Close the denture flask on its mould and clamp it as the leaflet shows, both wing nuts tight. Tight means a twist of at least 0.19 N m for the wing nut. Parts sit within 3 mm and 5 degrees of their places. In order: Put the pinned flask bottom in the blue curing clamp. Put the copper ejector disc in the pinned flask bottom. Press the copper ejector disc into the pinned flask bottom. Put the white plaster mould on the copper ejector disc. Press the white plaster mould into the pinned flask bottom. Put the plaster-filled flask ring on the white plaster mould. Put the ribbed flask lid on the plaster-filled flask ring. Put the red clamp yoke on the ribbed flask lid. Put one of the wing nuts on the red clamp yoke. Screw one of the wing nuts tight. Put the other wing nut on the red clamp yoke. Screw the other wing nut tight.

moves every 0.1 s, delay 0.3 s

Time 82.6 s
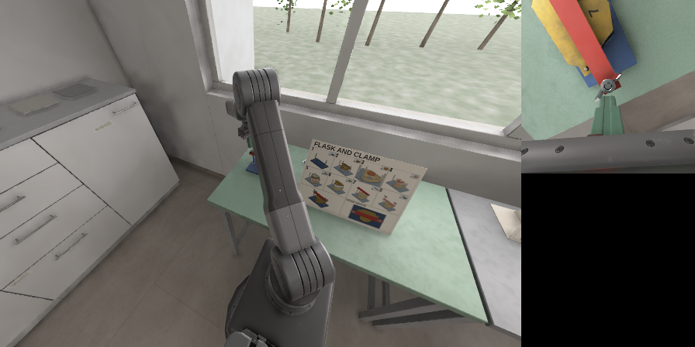C547 R490649438500600500430500428000e500544358

R487498474501481500500
R476499484500481499500
R472499498500481499500
R478500515499481500500
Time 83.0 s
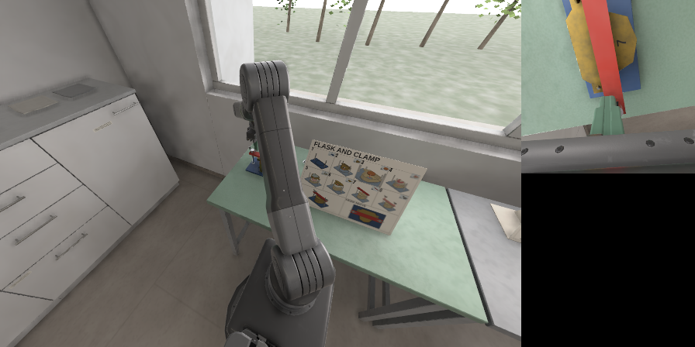C547 R495649431499600500450500413000e502539354

R487500524499481501500
R505499526500481501500
R519499521501481501500
R527499506501481500500
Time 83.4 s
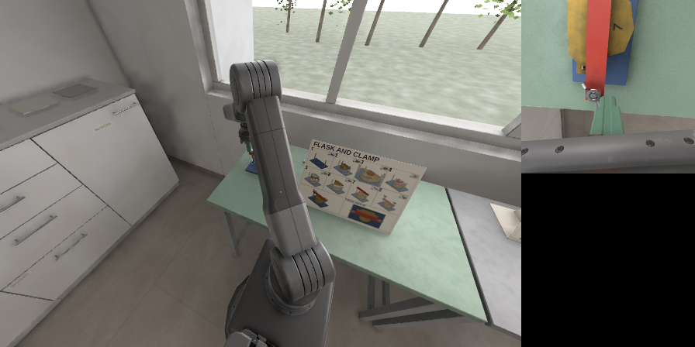C547 R485649432500600499480499402000e497542356

R528499492501481500500
R520498478500481500500
R507498471500481500500
R491499472500481500500
